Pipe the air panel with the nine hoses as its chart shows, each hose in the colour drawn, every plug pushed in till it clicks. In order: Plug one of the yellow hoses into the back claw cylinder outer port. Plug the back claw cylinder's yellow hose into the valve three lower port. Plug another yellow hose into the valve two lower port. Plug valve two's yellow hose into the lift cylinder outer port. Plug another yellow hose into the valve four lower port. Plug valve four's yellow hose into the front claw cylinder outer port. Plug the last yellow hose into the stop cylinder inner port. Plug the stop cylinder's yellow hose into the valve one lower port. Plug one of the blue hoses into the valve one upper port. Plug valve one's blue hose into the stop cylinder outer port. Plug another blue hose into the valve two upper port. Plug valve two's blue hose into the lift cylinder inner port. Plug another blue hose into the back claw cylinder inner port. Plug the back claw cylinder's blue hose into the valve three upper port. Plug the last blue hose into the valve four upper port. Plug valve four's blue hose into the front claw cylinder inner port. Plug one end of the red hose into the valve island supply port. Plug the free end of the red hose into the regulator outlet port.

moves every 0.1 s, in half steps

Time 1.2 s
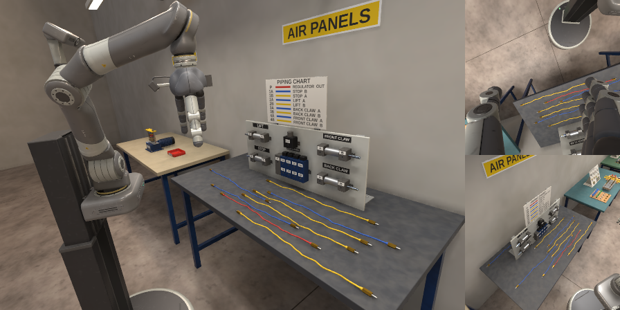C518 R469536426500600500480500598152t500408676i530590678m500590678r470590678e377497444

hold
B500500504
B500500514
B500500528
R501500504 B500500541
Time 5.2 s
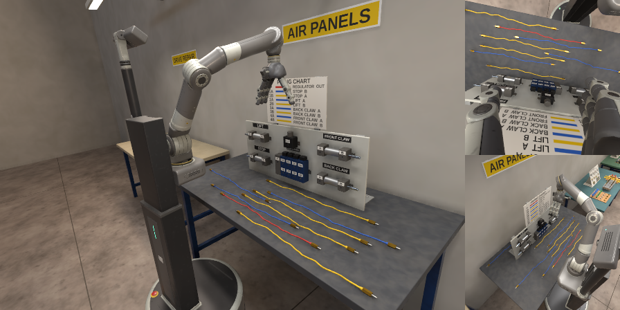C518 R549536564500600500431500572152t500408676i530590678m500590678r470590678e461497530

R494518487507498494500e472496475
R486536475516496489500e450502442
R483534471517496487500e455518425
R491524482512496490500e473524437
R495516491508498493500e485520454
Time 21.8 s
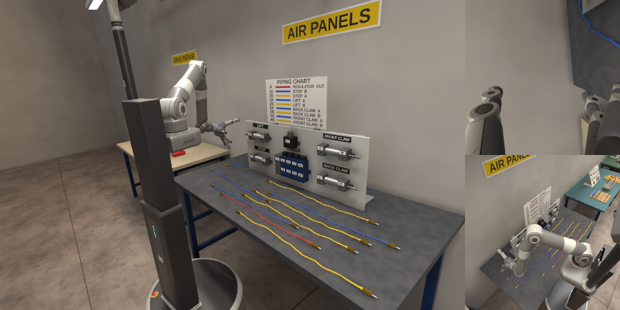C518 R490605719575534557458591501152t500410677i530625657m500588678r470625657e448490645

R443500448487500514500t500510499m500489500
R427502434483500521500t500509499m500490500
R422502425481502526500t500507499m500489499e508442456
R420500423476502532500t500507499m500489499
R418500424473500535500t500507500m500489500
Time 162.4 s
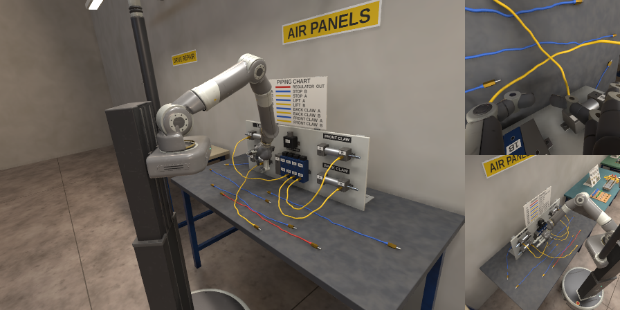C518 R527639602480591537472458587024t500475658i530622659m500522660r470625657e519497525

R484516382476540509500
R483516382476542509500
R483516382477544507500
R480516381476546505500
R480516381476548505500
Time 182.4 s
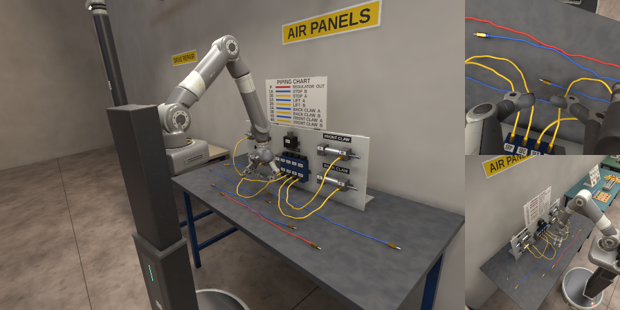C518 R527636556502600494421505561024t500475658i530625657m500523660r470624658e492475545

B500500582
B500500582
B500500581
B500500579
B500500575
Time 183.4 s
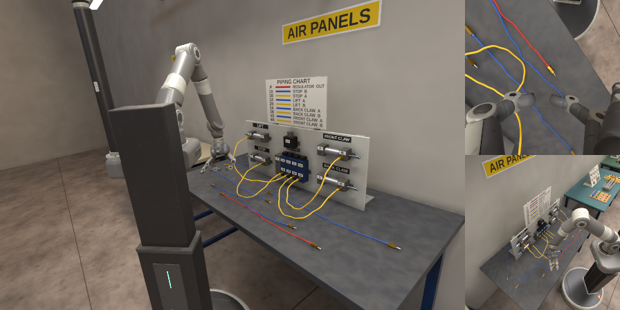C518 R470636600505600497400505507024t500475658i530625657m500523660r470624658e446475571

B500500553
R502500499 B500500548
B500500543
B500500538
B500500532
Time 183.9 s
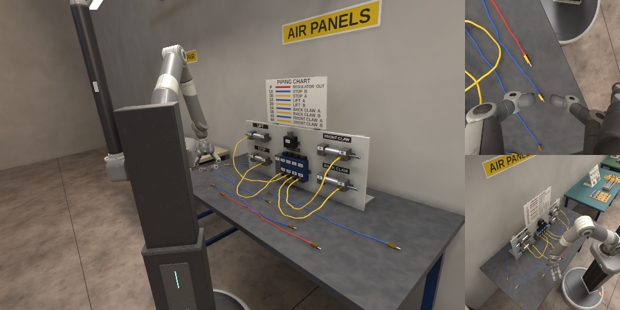C518 R448636606506600498401505489024t500475658i530625657m500523660r470624658e430475573

B500500526
R502500499 B500500520
B500500514
R502500499 B500500507
B502500502
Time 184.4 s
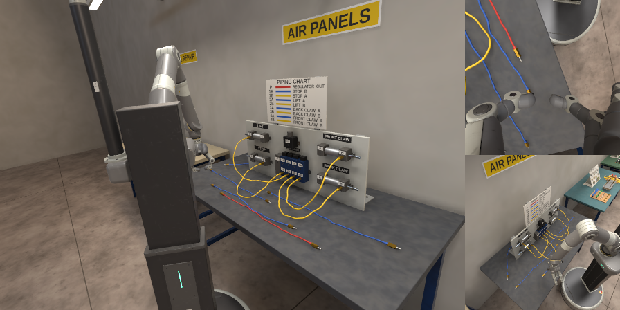C518 R440636607506600498402505482024t500475658i530625657m500523660r470624658e424475573

B511500500
B524500499
B536500499
B546500499
B554500500
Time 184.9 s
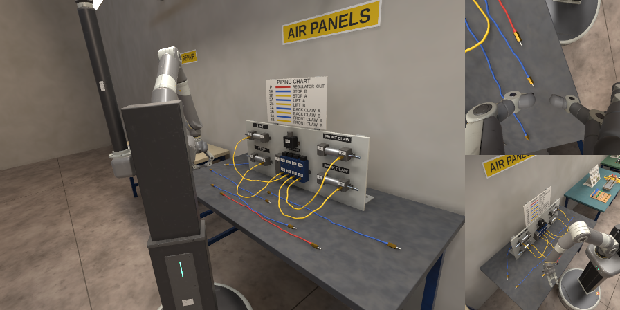C518 R438636622506600498402505483024t500475658i530625657m500523660r470624658e423475589

B559500500
B561500500
B559500500
B555500500
B549500499
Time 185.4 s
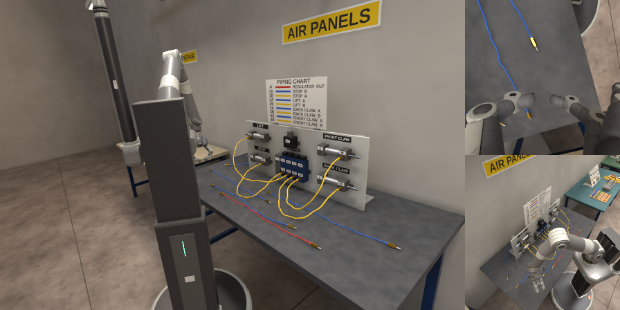C518 R435636655506600498402505483024t500475658i530625657m500523660r470624658e419475621

B539500499
B528500500
B515500500
hold
hold
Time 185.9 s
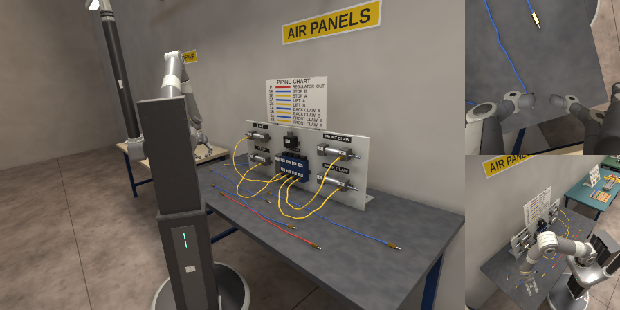C518 R434636668506600498402505483024t500475658i530625657m500523660r470624658e418475634

hold
hold
hold
hold
hold
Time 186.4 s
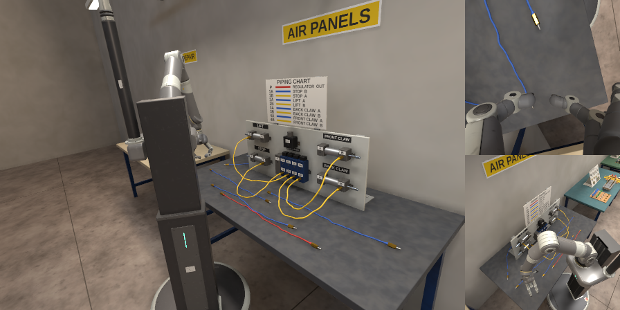C518 R434636667506600498402505483024t500475658i530625657m500523660r470624658e418475634

R510522535501488502500
R523544571499476504500
R532556591500466506500
R532560595502460508500
R526554584502466506500
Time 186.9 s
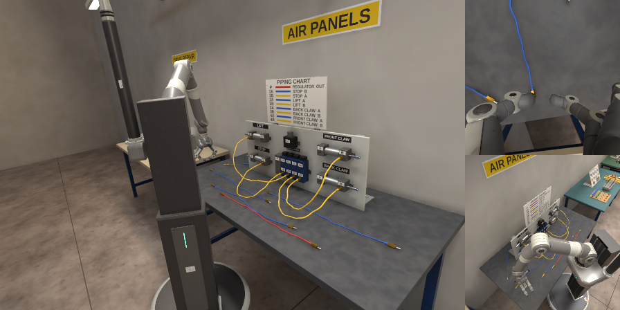C518 R440647685502600499409501459024t500475658i530625657m500523660r470624658e430490643

R522544569503476503500
R511526538503488503500
R505508511
R500498500
R498498499502500499500
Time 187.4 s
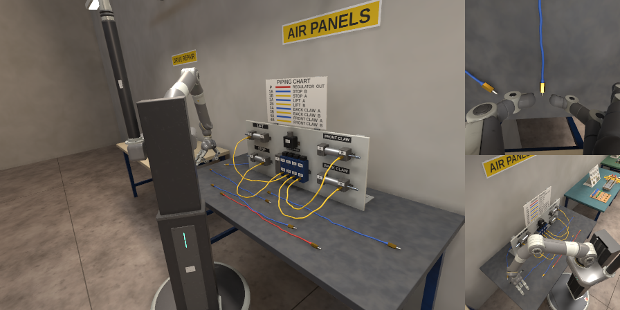C518 R443654695500600500414499449024t500475658i530625657m500523660r470624658e435499646

hold
hold
R499530498500496500500
R499562496500492500500
R499568496500494500500e497554520
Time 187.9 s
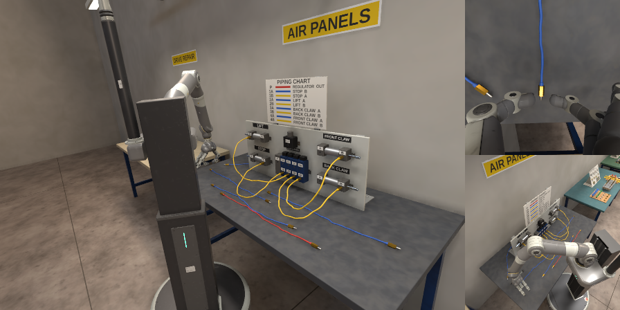C518 R443660694500600500416500447024t500475658i530625657m500523660r470624658e436504648

R500554500502496499500
R500542500
R499532498
R500518500
hold
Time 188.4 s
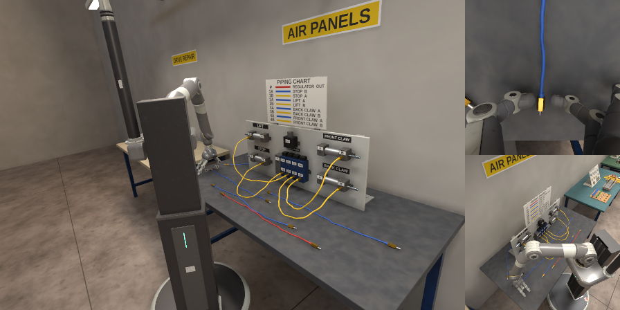C518 R443671694500600500416500445024t500475658i530625657m500523660r470624658e435513651

R499500498
hold
hold
hold
Rt500504500m500495500
hold
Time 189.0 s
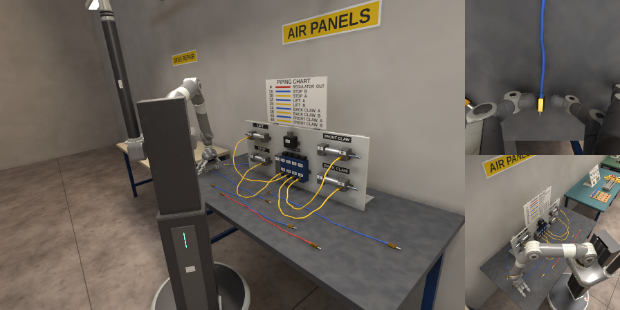C518 R443671694500600500416500445022t500476658i530625657m500522660r470624658e435513651

Rt500504500m500495500
Rt500503500m500495500
Rt500503500m500495500
Rt500503500m500495500
Rt500504500m500495500
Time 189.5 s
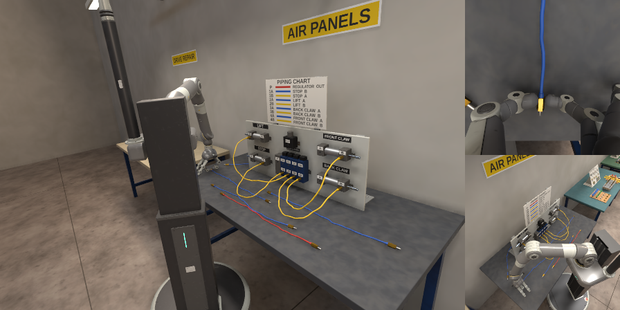C518 R443671694500600500416500445010t500481658i530625657m500514660r470624658e435513651

Rt500504500m500495500
Rt500499500m500499500
Rt500505496i500496503m500490493r500499501
Rt500512492i500493506m500480486r500495504
Rt500518488i500493506m500474480r500491507
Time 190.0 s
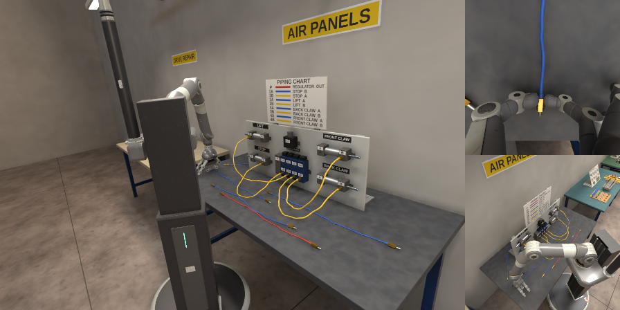C518 R443671694500600500416500445006t500482658i530622659m500511660r470623659e435513651

Rt500517489i500492506m500474482r500492507
Rt500518489i500492506m500473482r500492506
Ri500492506m500473481r500492506
Ri500492505r500492505
Rt500518488i500492505r500492505
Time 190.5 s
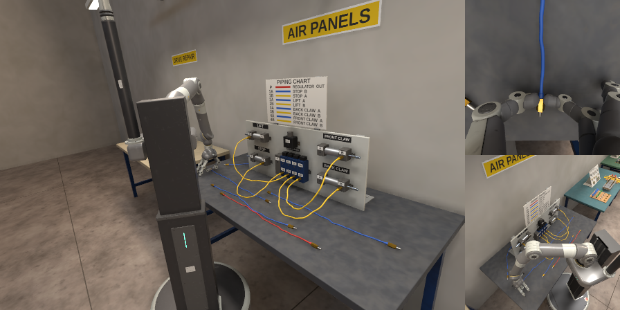C518 R442671694500600500416500445005t500483658i530612667m500511660r470612667e436513651

Ri500492505r500492505
Ri500492505r500492505
hold
Ri500492505r500492505
hold
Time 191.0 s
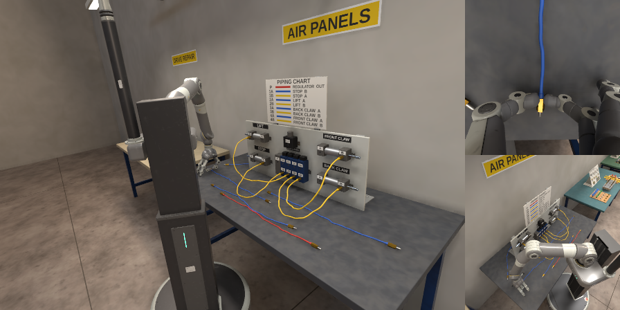C518 R442671694499600499417499445005t500483658i530607670m500511660r470607670e436513651

Ri500492505
R505494503501502498500r500495503
R505476503501504496500
R496458499501506496500
R480444495499508496500r500498501
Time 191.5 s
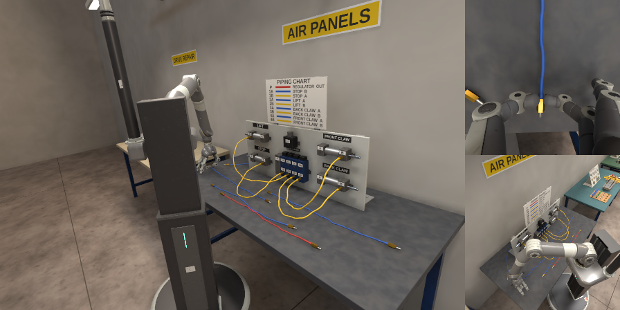C518 R442664694500600499415500448005t500483658i530600675m500511660r470603673e435509650

R465432487497514497500
R447422482494520495500
R431414478494524495500r500498501
R419412473494528493500
R419408473491532492500e405432459
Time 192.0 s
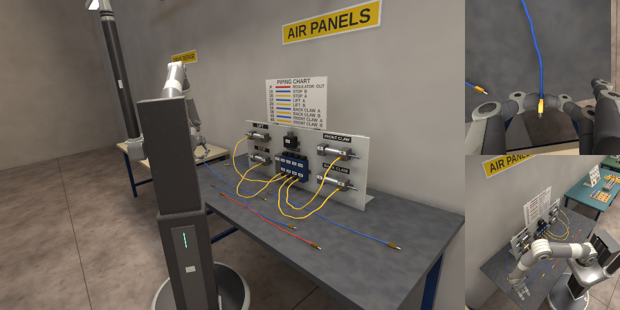C518 R424641688504600495405502468005t500483658i530600675m500511660r470600674e418489643

R426404474490534493500e411436453
R441396475491536492500
R462386478491536490500
R486380481491538490500
R506378486490540488500
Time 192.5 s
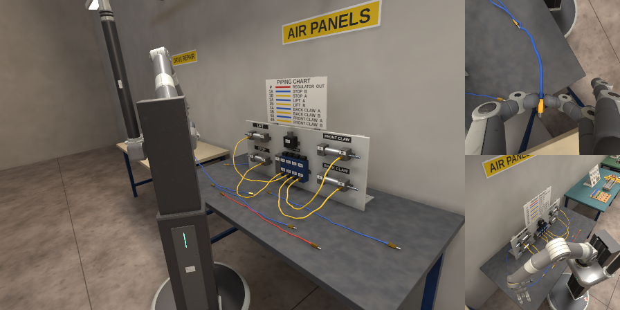C518 R414611682509599487400509503005t500483658i530600675m500511660r470600674e401470627

R518378489490540486500
R520378490492540486500e486460450
R521378488494540485500e489464453
R521378488493540483500e496470457
R524376489497538484500e501468454
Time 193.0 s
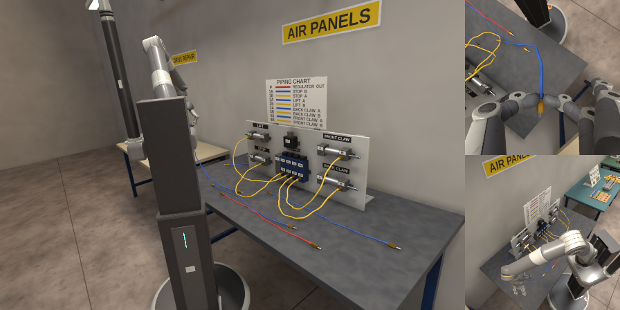C518 R419577678515596478411522539005t500483658i530600675m500511660r470600675e399458612

R525376486504538484500
R523376485510536485500
R523376485515534485500
R523376485517534487500
R523376485517532487500
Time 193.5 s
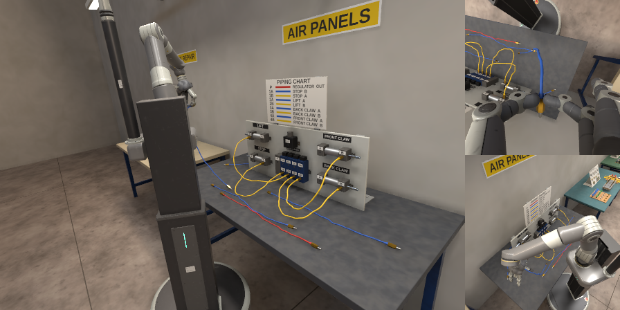C518 R425542674520597486432524569005t500483658i530600675m500511660r470600675e404446592

R523376485518528489500
R523376485520526490500
R529380483518520491500
R539386476514512492500
R553430468508506491500
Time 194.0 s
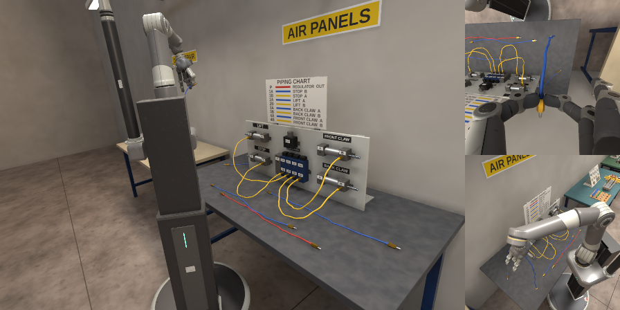C518 R434511668526596500447515584005t500483658i530600675m500511660r470600675e416440572

R571504459497504490500
R577560457488502493500
R572586460482500497500
R566594462482500497500
R566596460483502499500
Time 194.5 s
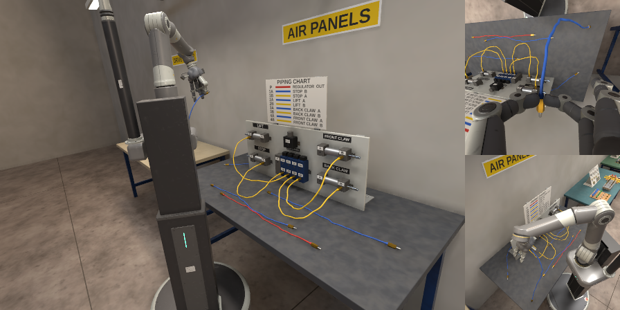C518 R453530656530594487449527582005t500483658i530600675m500511660r470600675e419439569

R567596458482502501500
R569592459484500501500
R574590460484500503500e481514557
R577584457487500504500e483518565
R580580454489500505500e492520567
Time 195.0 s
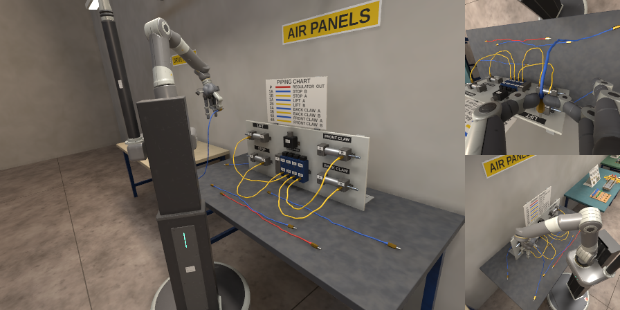C518 R473555644527592472449539577005t500483658i530600675m500511660r470600675e414443586

R584576453489498505500e505524569
R586574452489498505500
R586574452492500507500
R586574452495500506500
R588574452
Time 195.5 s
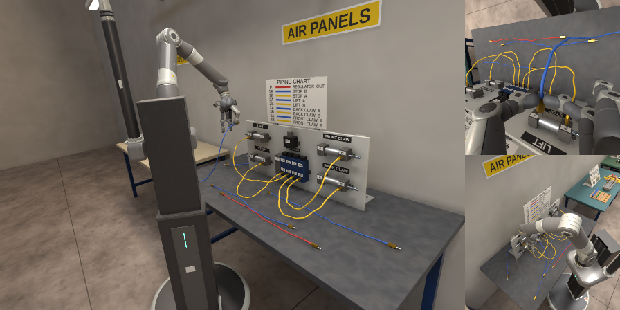C518 R497577630522590463446543573005t500483658i530600675m500511660r470600675e420452607

R586572450
R586572450
R586572452
R586572452
R586572452
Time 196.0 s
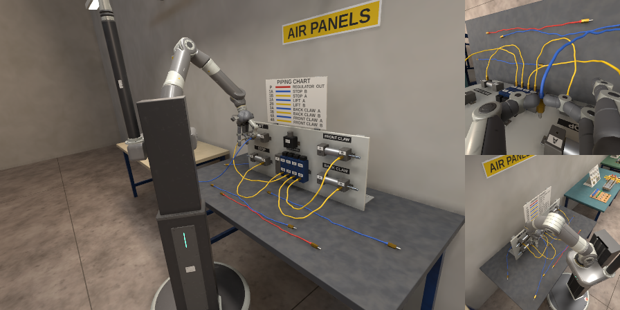C518 R522598615522590463446543573005t500483658i530600675m500511660r470600675e438463620

R586574452
R584574453
R583576455
R575580457e581564508
R562580463e573564506
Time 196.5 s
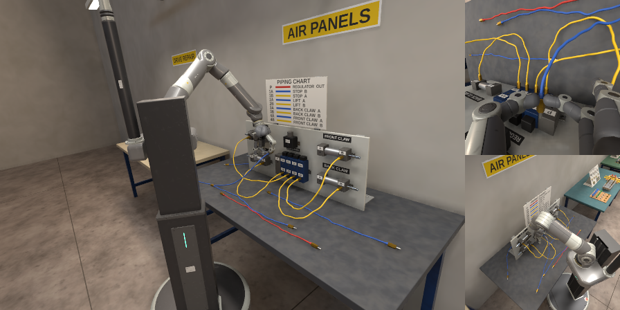C518 R544620602521590463446543573005t500483658i530600675m500511660r470600675e462480625

R548574472
R532564480
R521552486
R514540492
R509526495
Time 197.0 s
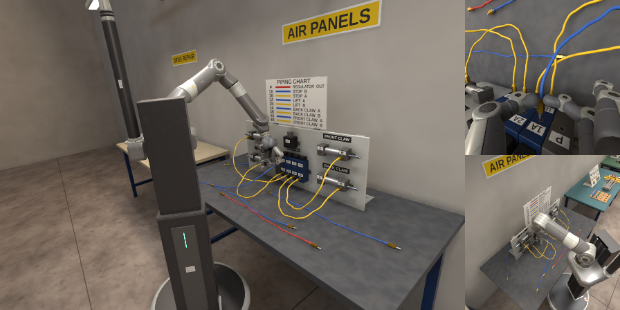C518 R551636596522591464446542573005t500483658i530600675m500511660r470600675e475494625

hold
R500500500
hold
hold
R501500502
hold
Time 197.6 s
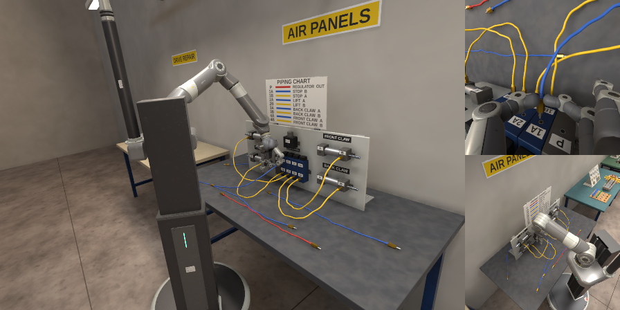C518 R551636596522591464446542573005t500483658i530600675m500511660r470600675e476495625

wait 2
R501500502
R501500504
R502502506
R502502506
R504500505
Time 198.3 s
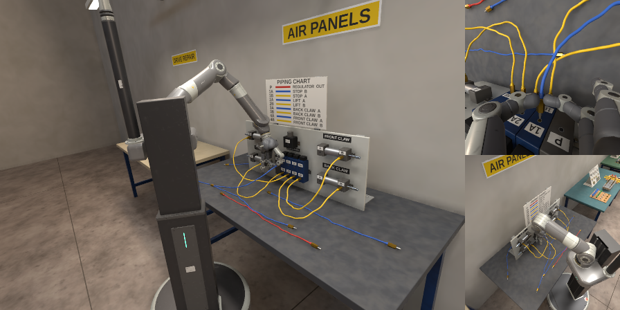C518 R552637598522591464446542573005t500483658i530600675m500511660r470600675e476495625

R506500507
R508500506
R508500506
R507500504
R506500505
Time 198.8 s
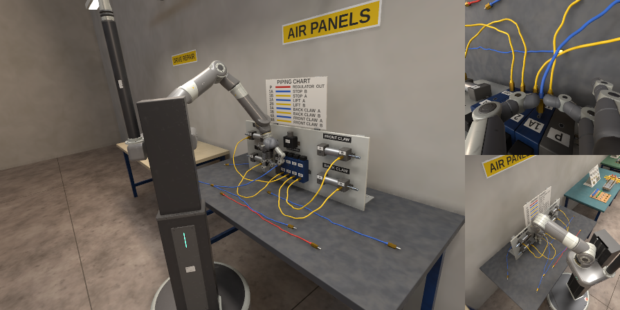C518 R553637599522591464446542573005t500483658i530600675m500511660r470600675e477496625

R506498505
R509498508
R511498509t500517489m500472479r500499500
R514496511
R515496515r500498500
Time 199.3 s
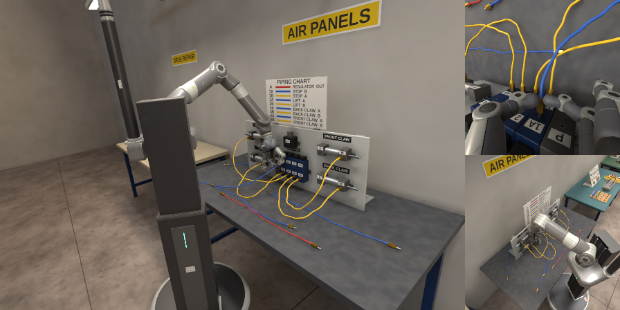C518 R554637599522591464446542573005t500483658i530600675m500511660r470599675e477497625

R517496516r500497501
R502500501500500500500m500473480r500496501
R498500501
R498500501500500500500
hold
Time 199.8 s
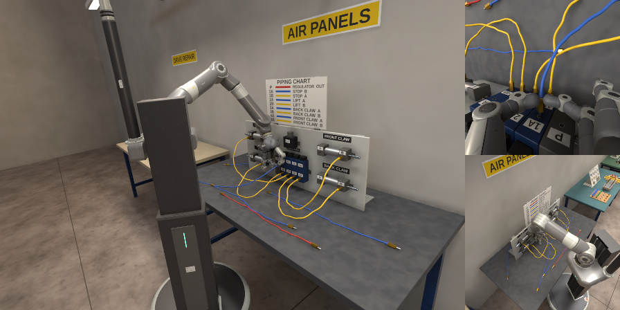C518 R554637599522591464446542573005t500483658i530600675m500511660r470594676e477497625

hold
hold
R498496501
R496496499
R492498494
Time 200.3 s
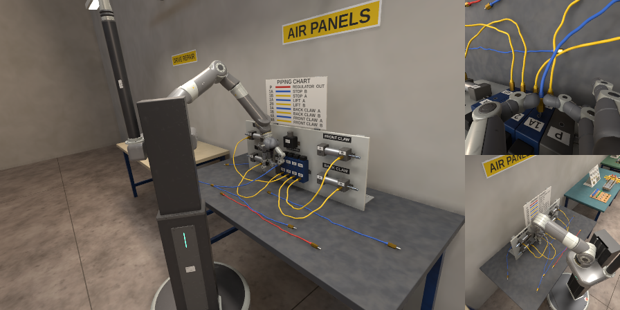C518 R553636599522591464446542573005t500483658i530600675m500511660r470594676e477496625

R490500493
hold
hold
hold
R499498498
R498496499
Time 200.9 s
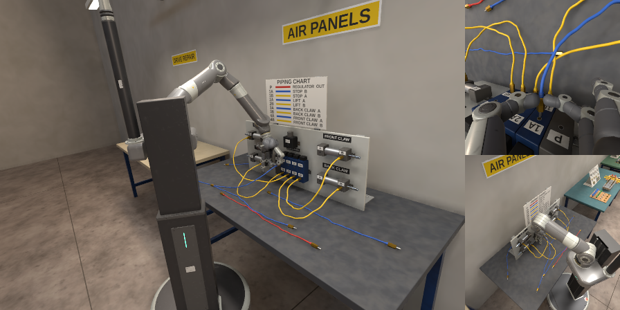C518 R552636598522591464446542573005t500483658i530600675m500511660r470594676e476495625

R501496502
R505498503
R507500504
R506500505
R504500505
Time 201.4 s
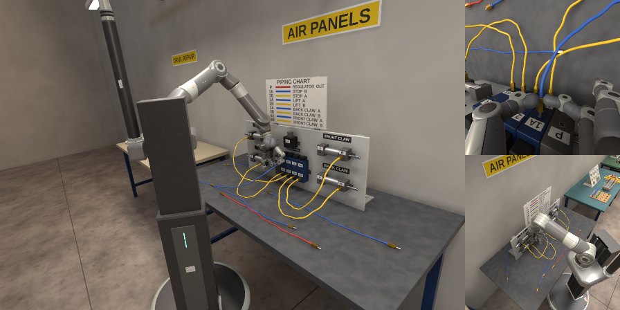C518 R553636599522591464446542573005t500483658i530600675m500511660r470594676e477496625

R503502503
R505502503
R507502504
R510500507
R511500509
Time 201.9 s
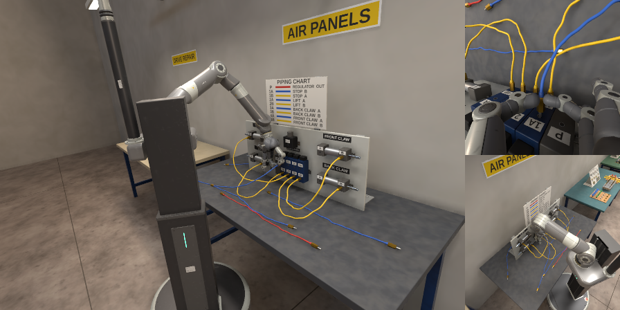C518 R554636599522591464447542573005t500483658i530600675m500511660r470594676e477497625

R514498511501498498500
hold
hold
R512498511
R509498510
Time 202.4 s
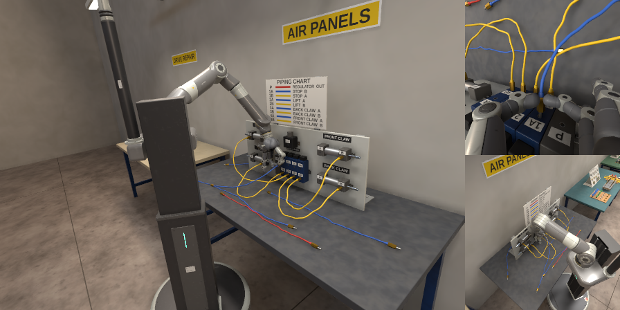C518 R554637599522591464447542573005t500483658i530600675m500511660r470594676e477497625

R509498508
R511498509
R512498511
R514496513
R517496514
R517498516500498500500
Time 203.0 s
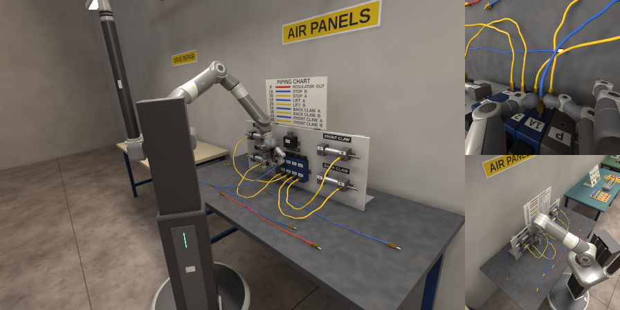C518 R554637599522591464447542573005t500483658i530600675m500511660r470594676e477497625

hold
hold
R502494506
R491492496
R485496492
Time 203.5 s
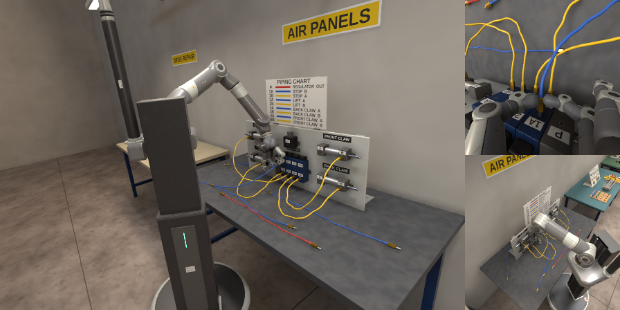C518 R553636599523591464446542573005t500483658i530600675m500511660r470594676e476495625

R486498489
R492498494
hold
hold
hold
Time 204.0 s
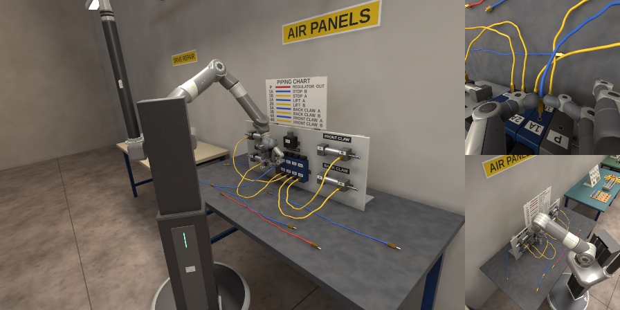C518 R551636598523591464446542573005t500483658i530600675m500511660r470594676e476494625

hold
R502500501
R506500505
R508500506
R508500506
